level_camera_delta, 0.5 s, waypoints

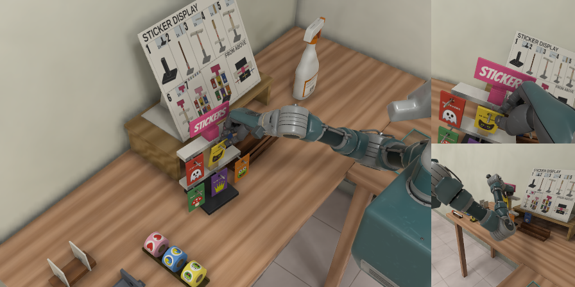R 23 946 933, -48 88 2, -57 -33 75, 0, tips 15 37 125, 17 54 126, 6 43 69, -10 41 61, -22 40 55. Base. Camera 1209, 0 72 70, 100 1 0

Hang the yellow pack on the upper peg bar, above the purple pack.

R503494501500500500508t500494499i499510500m500500504r500499501l500500502 B500500500
